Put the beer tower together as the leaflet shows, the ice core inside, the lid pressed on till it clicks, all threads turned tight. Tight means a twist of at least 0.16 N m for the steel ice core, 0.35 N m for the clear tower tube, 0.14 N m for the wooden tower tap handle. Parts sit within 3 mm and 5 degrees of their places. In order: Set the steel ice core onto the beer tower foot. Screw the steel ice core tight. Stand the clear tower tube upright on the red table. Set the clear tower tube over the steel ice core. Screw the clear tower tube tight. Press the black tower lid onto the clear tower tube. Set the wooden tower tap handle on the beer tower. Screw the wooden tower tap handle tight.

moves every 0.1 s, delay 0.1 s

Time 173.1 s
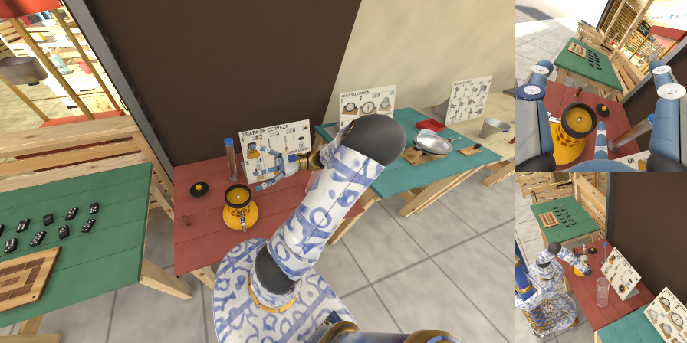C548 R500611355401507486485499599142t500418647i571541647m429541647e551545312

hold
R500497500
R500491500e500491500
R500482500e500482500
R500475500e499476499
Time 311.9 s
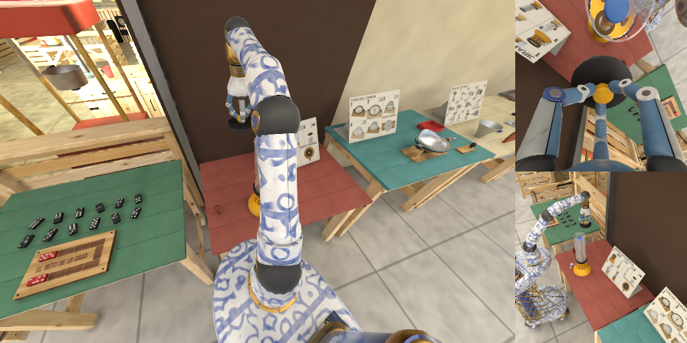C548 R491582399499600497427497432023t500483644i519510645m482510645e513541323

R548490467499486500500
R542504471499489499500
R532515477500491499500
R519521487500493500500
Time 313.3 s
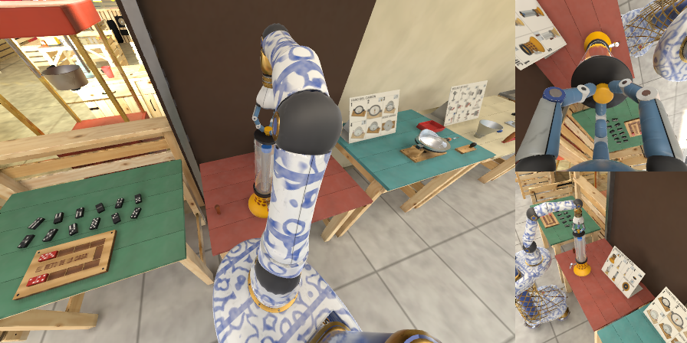C548 R512587383499600496444496417023t500483644i519510645m482510645e518533305

R498508503
R498509503
R499507502
R500504501t500524486i461483468m538482469
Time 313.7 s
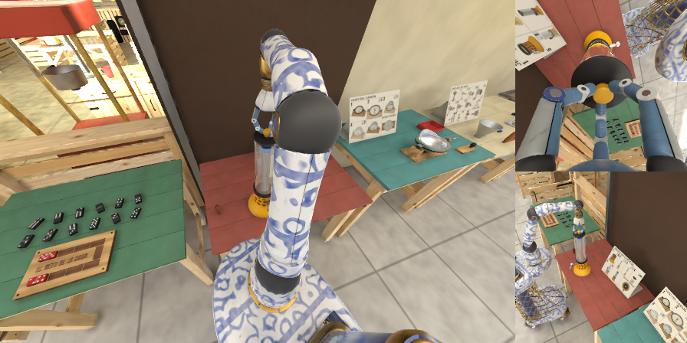C548 R512590385500600496444496417023t500483644i519510645m482510645e518533306

hold
R500500500
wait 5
R500500500
R500502500
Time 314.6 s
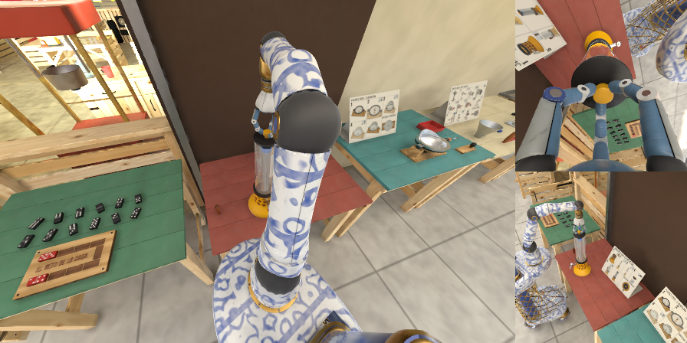C548 R512591385499600496444496417023t500483644i518510645m482510645e518533306

R500503500
R500504500
R500505500
R500505500
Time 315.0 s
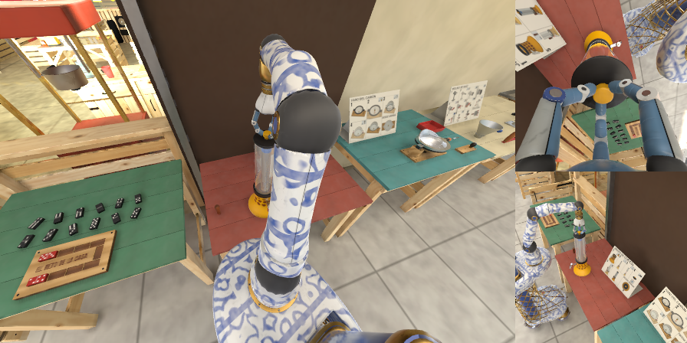C548 R512593385500600496444496417023t500483644i518510645m482510645e518533306

R500506500
R500506499t500523487
R500506500
R500508500
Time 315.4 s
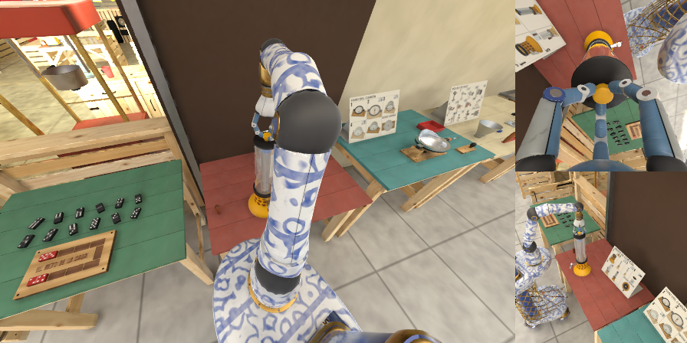C548 R512594385499600496444496417023t500483644i518510645m482510645e518533306

R500509500
R500510500
Rt500526483i464480471m536480471
hold
hold
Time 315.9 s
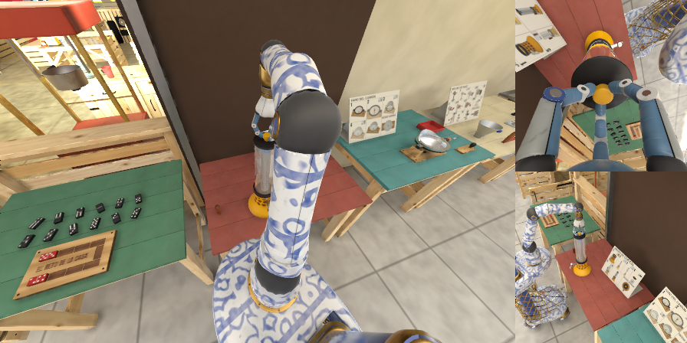C548 R512595385499600497445497417023t500483644i518509644m481509645e518533306

R500505500
R500501500
R500499500
R500498500
R500497500
hold
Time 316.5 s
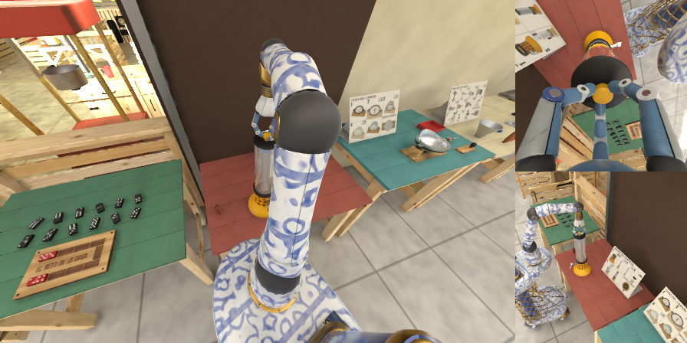C548 R512594385499600496444496417023t500483644i519509645m482509645e518533306

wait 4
R500498500t500514493i479489488m521489488
Rt500499500i499500500m501500500
Ri501500500m499500500
Rt500499500i501500500m499500500
R500499500t500499499i501500499m499500499
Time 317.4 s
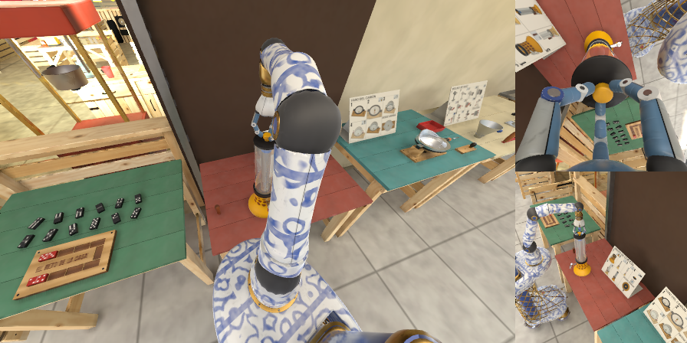C548 R512594385499600496444496417029t500480644i521511646m479510646e518533306

Rt500498499i501501499m499501499
Rt500489501i507505500m492505500
Rt500483502i513509501m488509501
Rt500479502i516510501m484511501
Rt500479502i517511501m483511501
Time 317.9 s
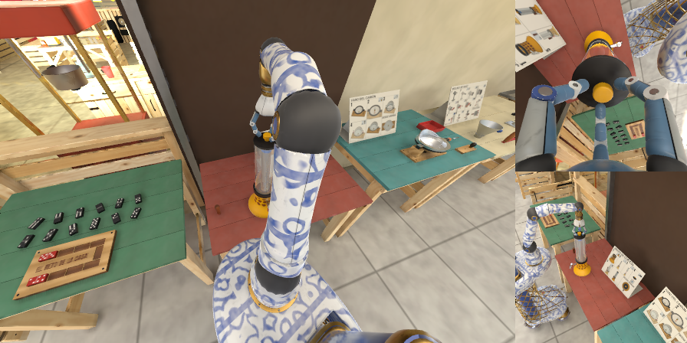C548 R512594385499600496444496417056t500464646i532518646m469518646e518533306

Rt500480501i517510500m483510500
Rt500481500i517510500m483510500
Rt500485500i513508500m486508500
hold
